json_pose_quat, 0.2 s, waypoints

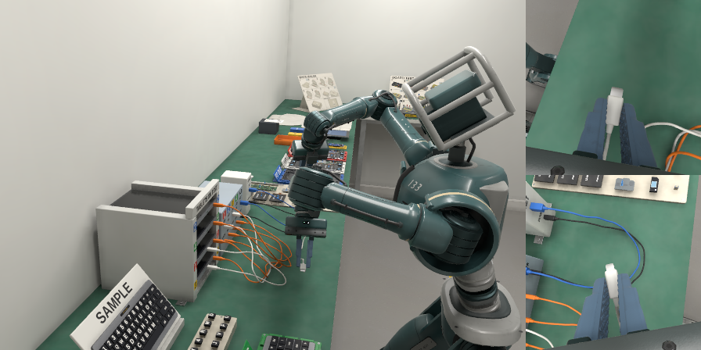R 433 -316 1054, 18 -47 -86, -92 -38 1, 11. L 377 41 906, -5 50 -86, 99 11 0, 15. Base. Camera 249 1227 1544, 19 -93 -31, -98 -22 4
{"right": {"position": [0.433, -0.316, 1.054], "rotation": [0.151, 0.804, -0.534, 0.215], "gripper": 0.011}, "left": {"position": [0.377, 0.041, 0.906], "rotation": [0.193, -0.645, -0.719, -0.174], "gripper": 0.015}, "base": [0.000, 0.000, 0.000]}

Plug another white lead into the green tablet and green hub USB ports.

{"right": {"position": [0.446, -0.270, 1.057], "rotation": [0.135, 0.833, -0.488, 0.220], "gripper": 0.000}, "left": {"position": [0.388, 0.057, 0.919], "rotation": [0.180, -0.696, -0.669, -0.188], "gripper": 0.000}}
